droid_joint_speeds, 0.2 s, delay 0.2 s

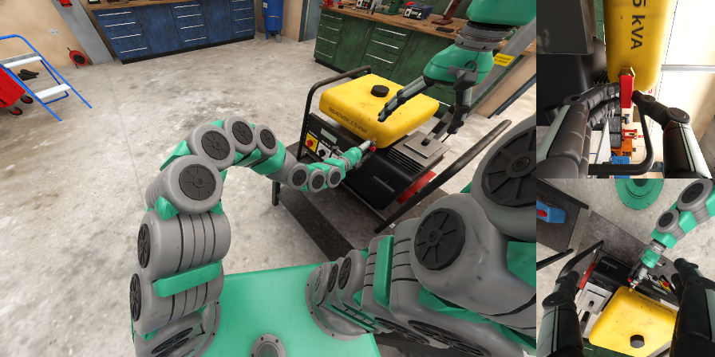R joints 32 -1 0 19 0 36 -93, 352 -400 617, 0 0 -100, 48 87 0, 126, tips 0 -75 146, 12 74 147, -12 74 147. L joints -67 12 29 29 -35 -18 149, 494 -454 399, 46 -89 0, -3 -2 100, 11, tips 0 15 144, 12 -14 146, -12 -13 146. Camera 25 -8 865, 61 -7 -79, -11 -99 0

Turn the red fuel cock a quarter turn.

[0.00, 0.00, 0.00, 0.00, 0.00, 0.00, 0.00, 0.00, 0.000, 0.000, 0.000, 0.000, 0.000, 0.000, 0.000, 0.000, 0.000, 0.14, 0.02, -0.22, 0.03, 0.15, -0.06, -0.48, 1.00, 0.000, 0.000, 0.000, 0.000, 0.000, 0.000, 0.000, 0.000, 0.000]
